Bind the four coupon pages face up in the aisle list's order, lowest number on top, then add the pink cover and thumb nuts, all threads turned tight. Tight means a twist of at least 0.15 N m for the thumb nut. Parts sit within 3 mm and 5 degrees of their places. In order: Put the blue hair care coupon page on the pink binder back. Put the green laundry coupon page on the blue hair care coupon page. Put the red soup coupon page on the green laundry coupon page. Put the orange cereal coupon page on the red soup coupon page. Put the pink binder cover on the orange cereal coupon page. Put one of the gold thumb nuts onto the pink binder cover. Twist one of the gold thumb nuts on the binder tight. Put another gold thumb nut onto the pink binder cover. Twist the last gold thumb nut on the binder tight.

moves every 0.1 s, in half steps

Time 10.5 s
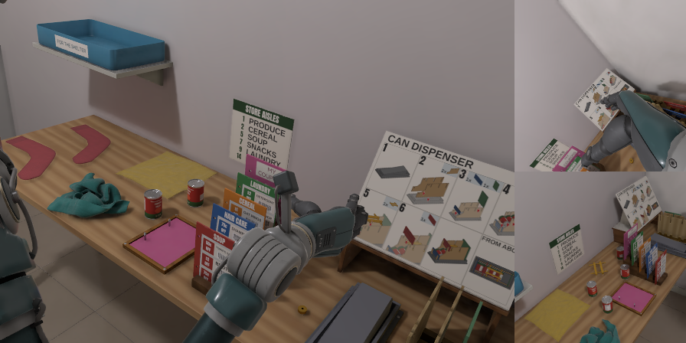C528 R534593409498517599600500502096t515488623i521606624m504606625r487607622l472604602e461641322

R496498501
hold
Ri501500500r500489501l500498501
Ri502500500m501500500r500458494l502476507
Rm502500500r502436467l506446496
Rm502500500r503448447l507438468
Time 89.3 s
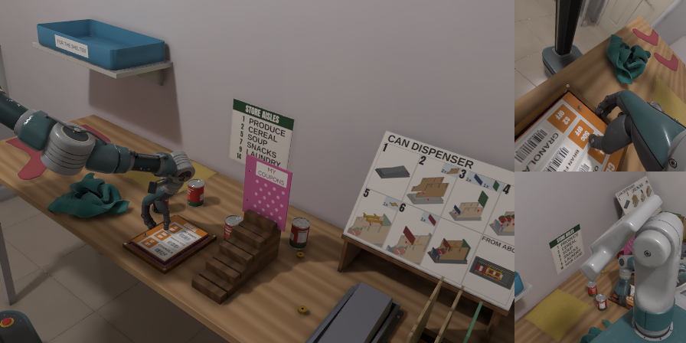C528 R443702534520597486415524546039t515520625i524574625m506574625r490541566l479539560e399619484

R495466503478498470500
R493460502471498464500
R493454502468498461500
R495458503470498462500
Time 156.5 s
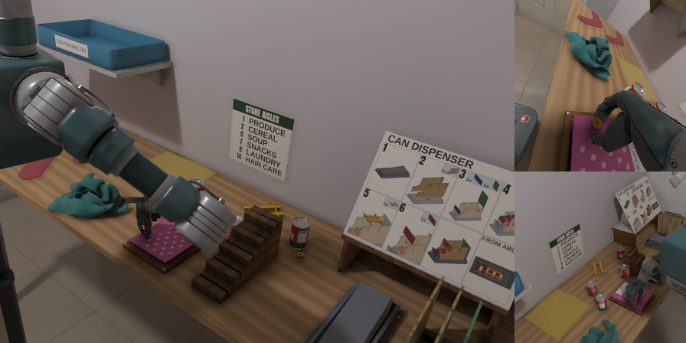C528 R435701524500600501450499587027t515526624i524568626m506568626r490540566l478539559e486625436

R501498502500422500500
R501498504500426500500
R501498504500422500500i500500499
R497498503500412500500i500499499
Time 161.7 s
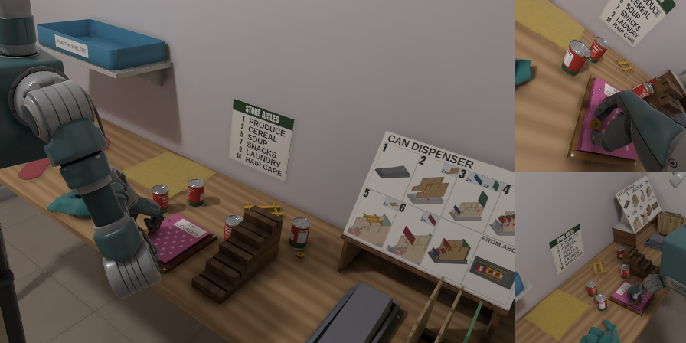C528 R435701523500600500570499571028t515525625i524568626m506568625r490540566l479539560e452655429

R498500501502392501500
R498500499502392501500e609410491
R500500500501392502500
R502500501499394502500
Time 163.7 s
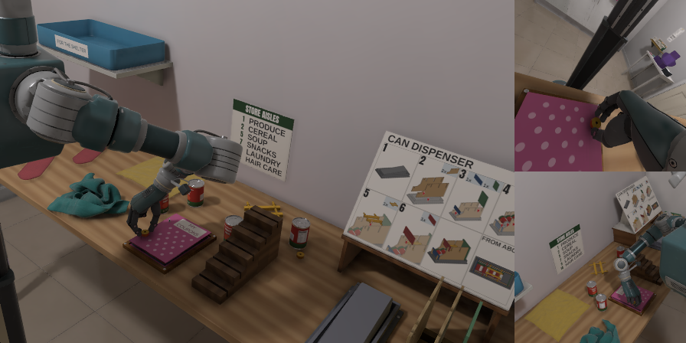C528 R435701525500600501412501452019t515533625i523570625m506565625r490540566l479539560e487614476

R498502499t501512496i500494499m500491497r500501498l500500498
Rt502521491i499488497m499485494r500500497
R496500499500504500500t503527488i499486496m499483493l501500497
R499502498500516500500t503525489i499490497r500500497l501501497
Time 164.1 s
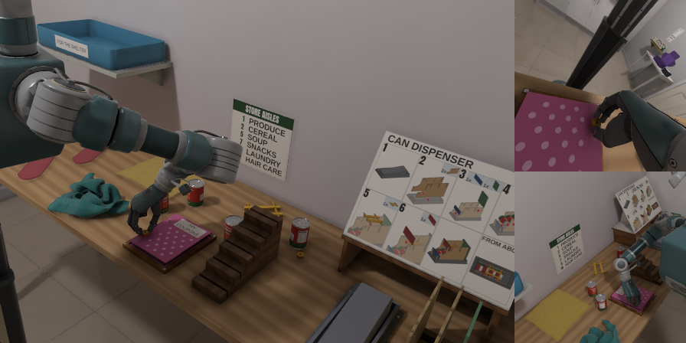C528 R435700525500600501412500453011t516537623i523565624m506563625r490540564l479539558e487614476

R499504498500530500500t502518493i499493498m500488495r500500497
R499504498498538499500t502515494i499496499r500500497l500500498e511498470
R498504499498544499500t503516494i499496499r500500497l500500498
R498504499500554500500t504517493i499496499m499488495l500500498
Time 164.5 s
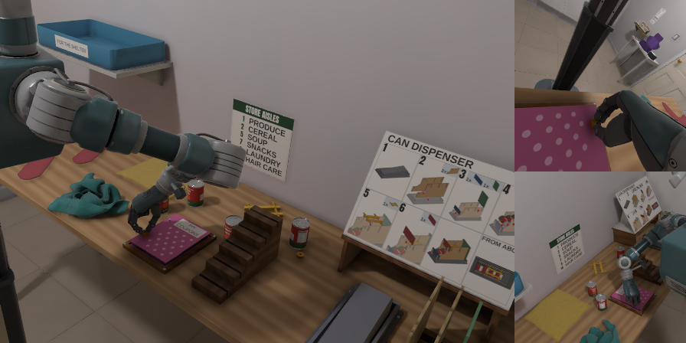C528 R435700525500600501403500476007t513540622i523561623m506563625r490540560l479540555e489614470

R498504499500558500500
R500506500500552500500t506519492i499496499m499487494r500501498l500501498
R499506502501544498500e508496467
R499504502501540498500t509520491i499495499m500485494
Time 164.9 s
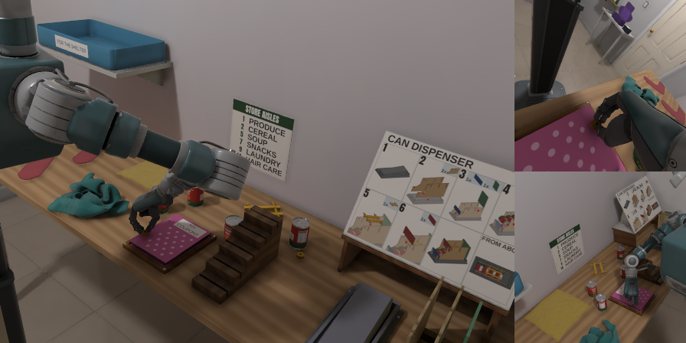C528 R435700524499600501401499512005t508541622i523560623m506562625r490541558l478541552e491614461

R499504502501538498500r500501499l500501499
R498500499500492500500
hold
Rt510520491m499486493r499501499
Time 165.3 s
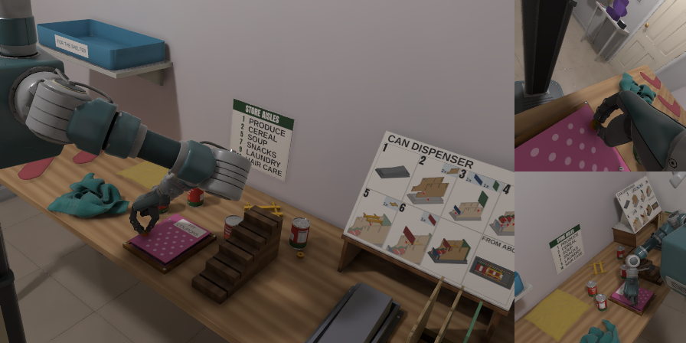C528 R435700524499600500401499514005t509541622i524560623m507562626r490542557l478542551e491614460

hold
hold
R500506500501514498500
R500508500501526498500t509521490i498495498m499485493r500501499
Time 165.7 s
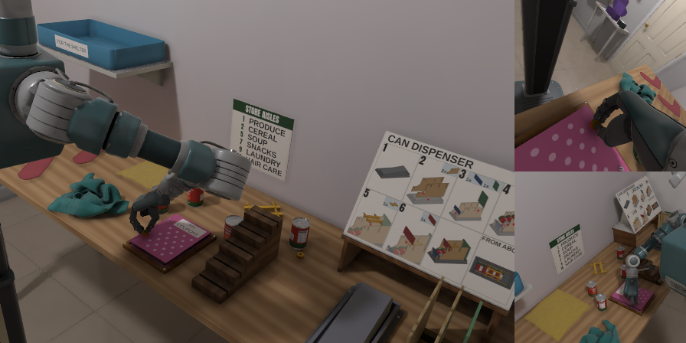C528 R435700524499600501402499518005t508541622i524560623m507562626r490542556l478542551e492614459

R500510500502530499500
R501510502501530498500
R501508502501530498500e505494485
R501508502501530498500
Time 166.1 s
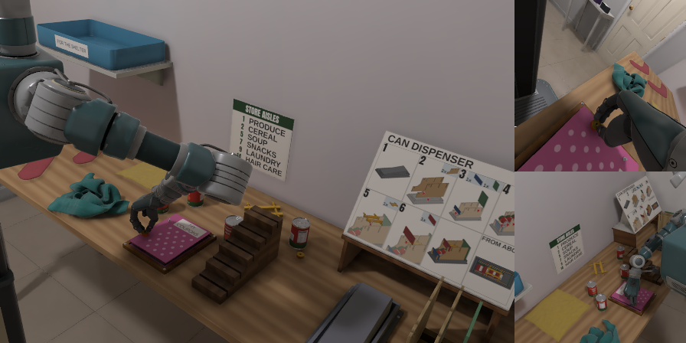C528 R435700524500600501407499537004t506542621i523559623m507562626r490543556l478542551e492613455

R502508501501520498500
R502508501
hold
hold
R498500501500500500500
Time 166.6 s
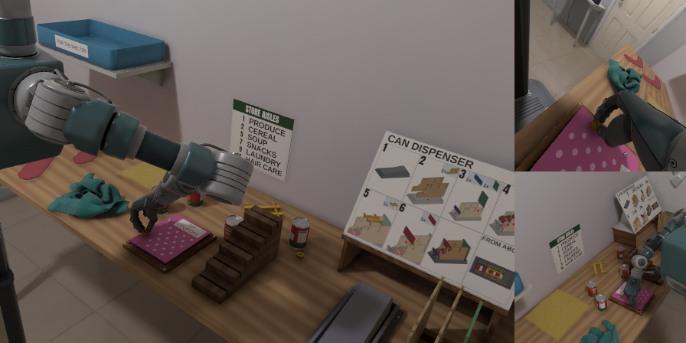C528 R435700524500600502411499545003t505542621i523559622m507562625r490543556l478542551e493613454

hold
hold
hold
R496500499500500500500
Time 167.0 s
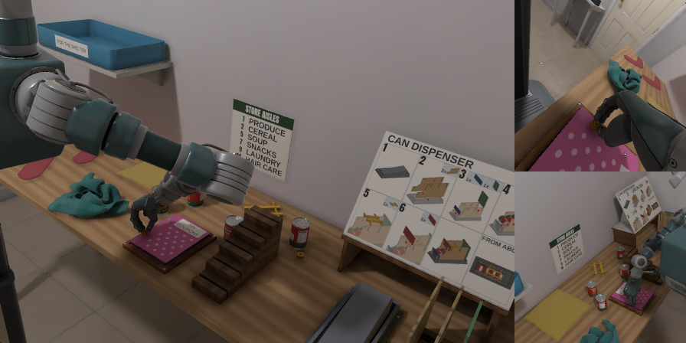C528 R435700524499600502410499544003t506541621i523559622m507561625r490543556l478542551e493613454

hold
hold
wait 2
Rt511518492i499497499m499488494r500500501
Rt510505498i500503501m499496497r500498503l501499503
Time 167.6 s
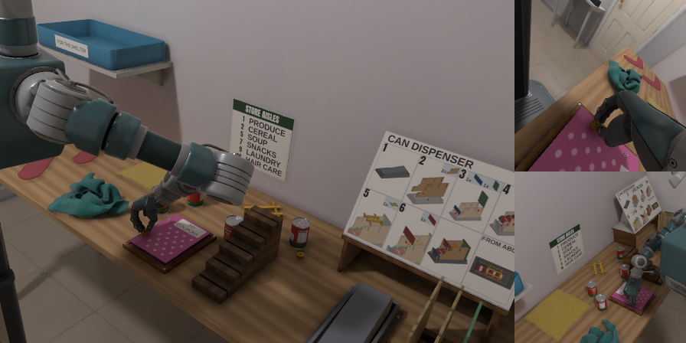C528 R435700524499600502410498544004t506541621i523559622m507561625r490543556l478542551e493613453

Rt509489502i501509502m499505499r500499505l501497505
Rt508483503i501511503m500509500r500498505l500498504
Rt508481503i501510502m500510501
Rt506483503i500504501m500505501r500500502l500500502
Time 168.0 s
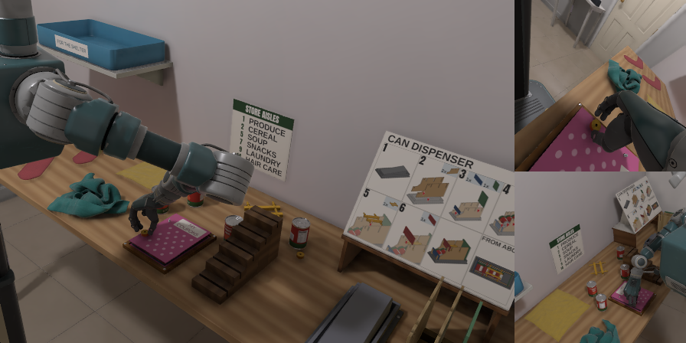C528 R435700524499600502410498544029t515525624i524570625m507569625r490540562l478539556e493613453

Rt503492501r500500502
Rt499500500r500500502l501500502
R499500502501494498500t498503500r500500502l501500502
R502506501499482496500t498504500r500500502
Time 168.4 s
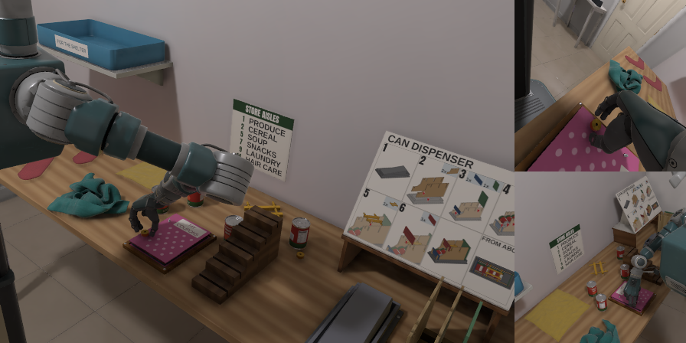C528 R435700524500600502409499541032t515522625i523570625m506570625r490541564l479539558e493613454

R502508501501470498500r500500502l500500502
R499504502500466500500l500500501
R498500501500472500500
hold
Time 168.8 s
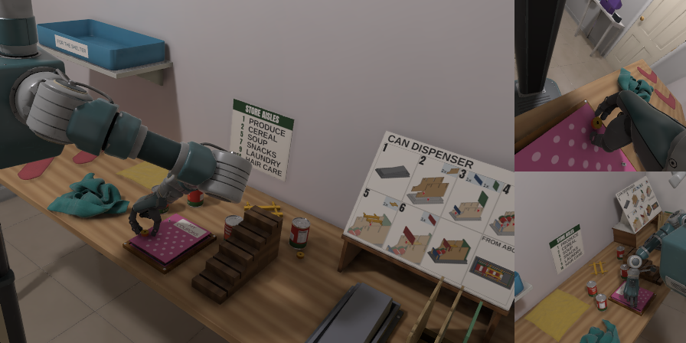C528 R436701524500600502402500521030t515524625i523570625m506570625r490541566l478539560e492614458

hold
hold
R498496501500498500500t500506500i500495500m500495500
hold
Rt500506500i500495500m500495500
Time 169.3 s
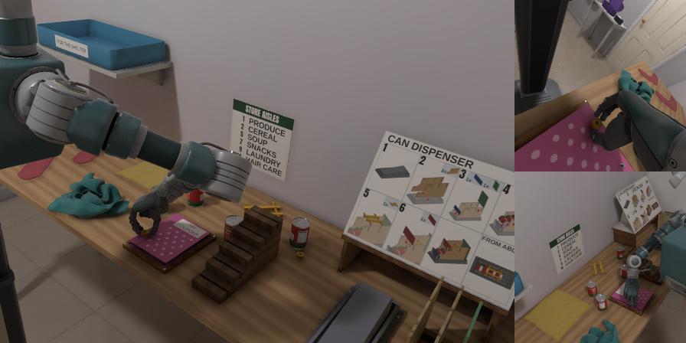C528 R436701524500600502402500520023t515528625i523567626m506566625r490541566l478539560e492614458

R496498499t500505500i500499500m500495500
Rt500505500m500495500
Rt500501500i500498500m500499500
R498500499t501512496i499493498m500495497r500500499l501500499
Rt503523491i499487496m499489495r500500497l501500497
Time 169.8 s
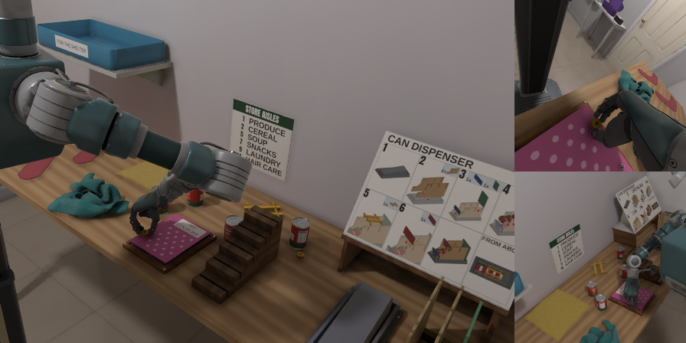C528 R436701524500600502402500520018t515532625i524565626m506564626r490541566l479539559e492614458

Rt504530487i498484495m499485493
Rt503521491i498489496m499489495r500500497
R496502499498502499500t502520492i498489496r500500497l501500497
R498504499498514499500t501510496i499492497m500494497
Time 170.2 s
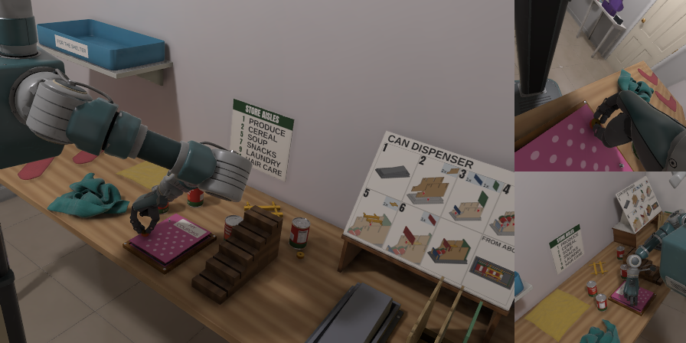C528 R436700524500600501402500521008t515539622i523563625m506562625r490541562l479539556e492614458

R498504499500526500500t502512496i499492498m500493497r500500497
R499504498500534500500t502513495r500501498l500501498e505494476
R499504498501536498500t503514495i498492498m500492497r500501498
R499506498501536498500
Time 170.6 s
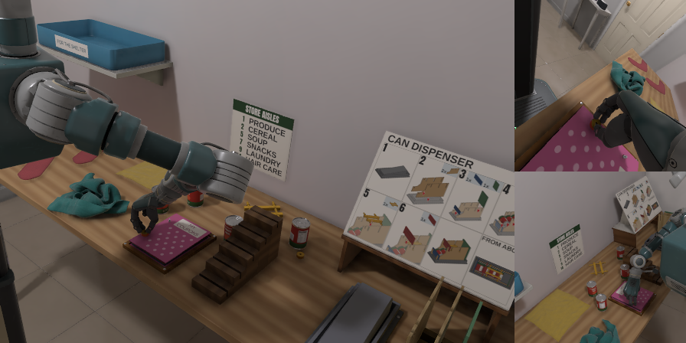C528 R435700524500600501409500541008t512539622i524562625m506562625r490541559l479540553e493612455

R498504499500532500500t505516494i498491497m500490496r500501499l500501499
R498504499500522500500
Rt506518492i498491496m499490495r499501499
hold
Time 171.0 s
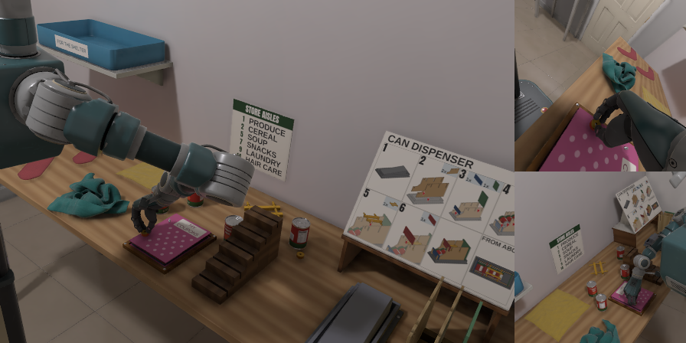C528 R435700524500600502417499555006t511539622i523560624m506561625r490542558l479541552e493612452

Rt507520491i498491497m499489495r500501499l500501499
R498500501
Rt507522490i499490497m500489495r500501498
hold
R498500499
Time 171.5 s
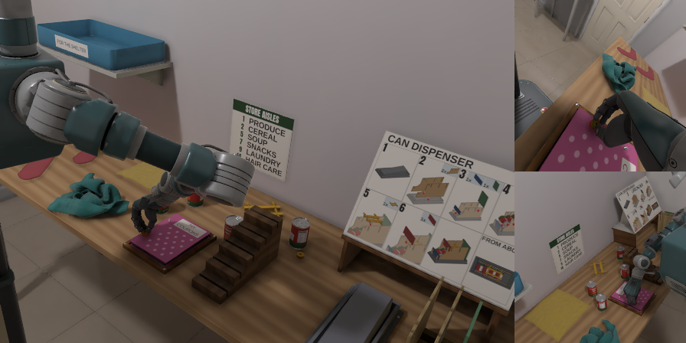C528 R435700524500600502417499555005t512539622i524559624m505560624r490543556l478542551e493612452

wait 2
Rt506518492i498493498m500492496r500500501
Rt504504498i499500500m501500499r500499502l500500502
Rt503489501i500508501m501507501r500499505l501497505
Rt503485502i500510501m501509501r500498508l501498504
Rt503482503i500511502m501509502l500499503
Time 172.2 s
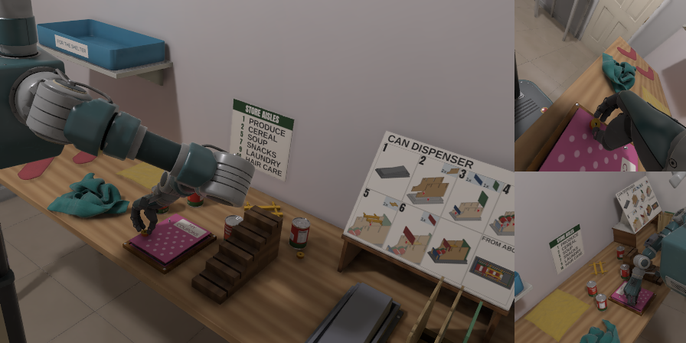C528 R435700524500600501417500555022t515530623i524567625m506567625r490541563l479540556e493612451

Rt502486502i500506501m500505501l500500502
Rt500496500i500501500r500500502
Rt499501500l500500502
R498500501500490500500r500499501
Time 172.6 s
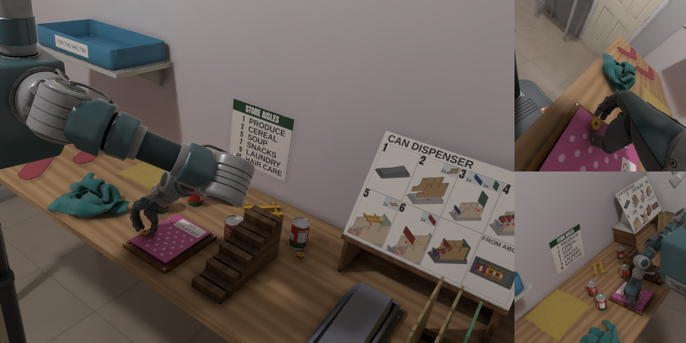C528 R435700524500600501416500555032t515523624i524569625m506570626r490541566l478540558e493612452

R498504499500476500500m500499500l500500502
R498504499500468500500t500501500
R498502501500466500500
R498500501500474500500
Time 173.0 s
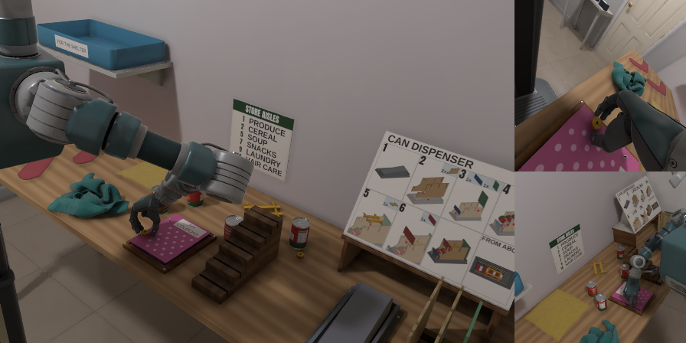C528 R436701524500600502406500534031t515524625i524569625m506569626r490540566l478540559e492613455

hold
hold
Rt500501500m500499500
R499498498t500506500i500496500m500494500
R499498498498498499500
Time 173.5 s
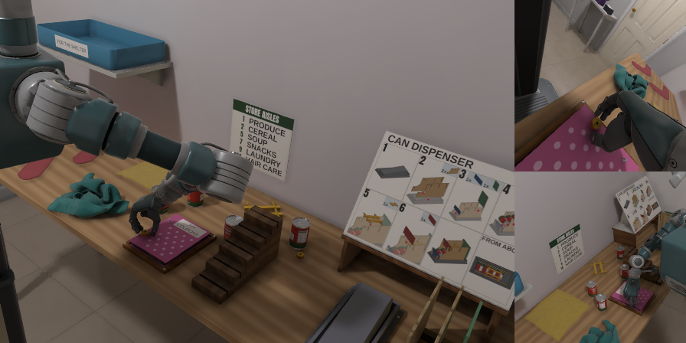C528 R436701524500600502405500532028t515525625i524569625m506568626r490540566l478540559e492613456

R498498499t500505500i500496501m500494500
R498498501500500500500t500505500i500496500m500499499
Rt500504500i500495500
Rt500505500i500499499
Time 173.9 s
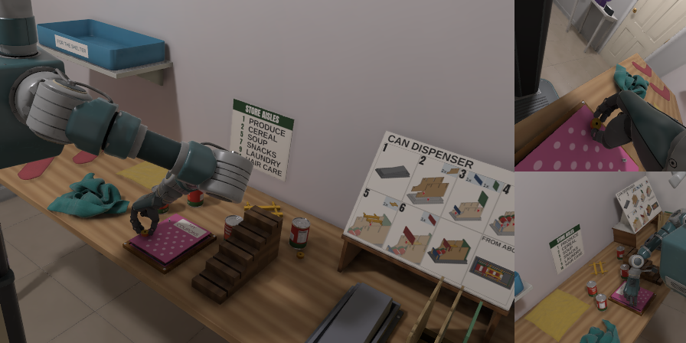C528 R436701524500600501405500531019t515531625i524565626m506565626r490540566l478540559e492613456

R498500499t500505499i499496499m500496499
Rt502517494i498489497m500489497r500501498l501500498
Rt503528487i497483494m499484493r500500497
Rt503523490i498486495m499487494l501501497
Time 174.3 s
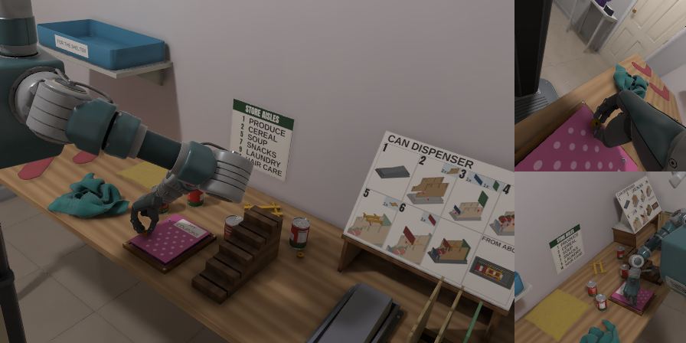C528 R435700524500600501405499531007t515539622i523561625m506562625r490540564l479540558e492613456

R498502499500502500500t502517494i499489497m500490496r500500497
R500504500500514500500t502513495i499493498r500500497l500500498
R499504498500528500500t502514495i499492498r500500497l500500498e505492485
R499504498499534498500t502515494m499490496r500500497l500500498
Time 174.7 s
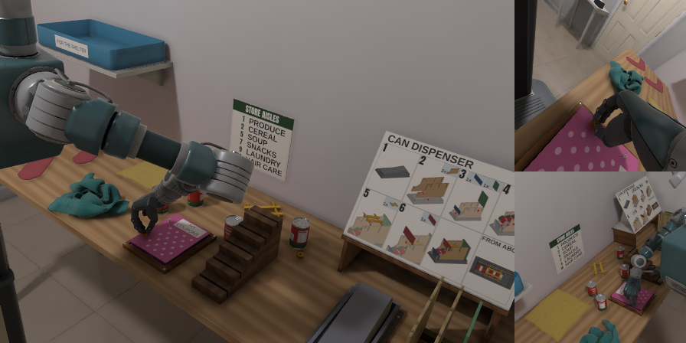C528 R435700524499600501410499544006t513539623i524558624m507562625r490540561l479540555e493612454

R501506498499534498500t503516493r500501498l500501498
R501506498500536500500t504517493i498492497m499489495
R502504499500534500500t505518492r500501499
R502504501499522498500t507519492i498492497m499488495r500501499l500500499
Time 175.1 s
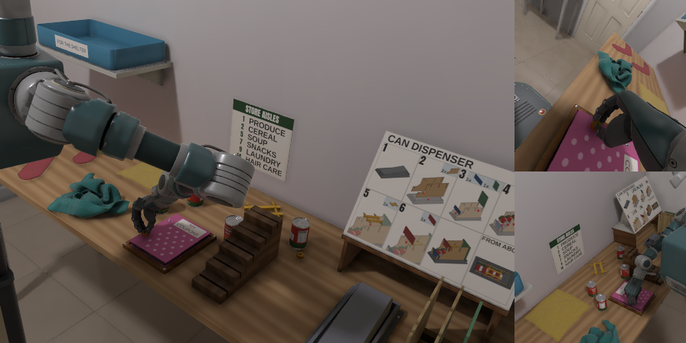C528 R435700524499600501422499563006t510539622i524557624m506563625r490541559l478541553e493612450

Rt508520492m499487494
Rt508521491i498491497m499486494r500501499
hold
R498500499500500500500t508523489i497490496m500486493r499501498l500500499
hold
